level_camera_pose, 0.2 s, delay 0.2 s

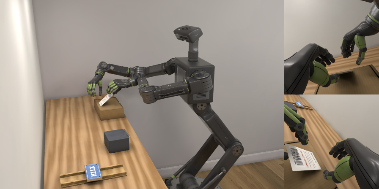R -317 712 2102, 9 93 -35, -53 -26 -81, 46, tips 15 16 124, 21 77 125, 4 77 126, -12 78 122, -27 80 109. L -221 684 2072, -67 74 1, 67 60 43, 33, tips 15 -22 124, 21 -69 126, 4 -70 125, -12 -70 121, -27 -72 109. Base. Camera 840, -1 32 95, 100 2 0
R421678776509593465447474419046t500500500i500500500m500500500r500500500l500500500 L445671768433574501567560543033t500500500i500500500m500500500r500500500l500500500 B500500500

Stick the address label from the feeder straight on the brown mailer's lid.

R425682765512593465456473414046r500500499 L449678769428569500563566542032l500501500
